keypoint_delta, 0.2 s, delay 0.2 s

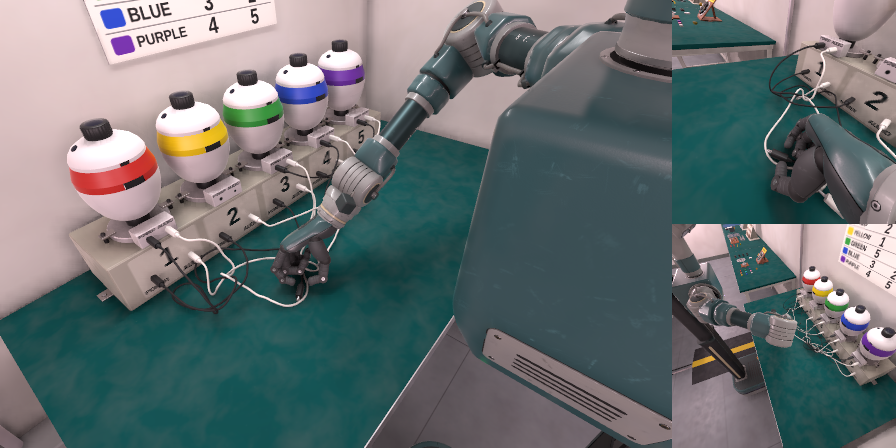R -82 524 469, -2 88 -47, -100 0 4, 11, tips 17 28 107, 17 66 108, 6 43 74, -10 40 66, -22 38 59. Base. Camera 538, -2 62 78, 100 3 0

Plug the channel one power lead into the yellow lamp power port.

R498506498500500497492501502t499499500i500499499m500500500r500500500l501500499 B500500500
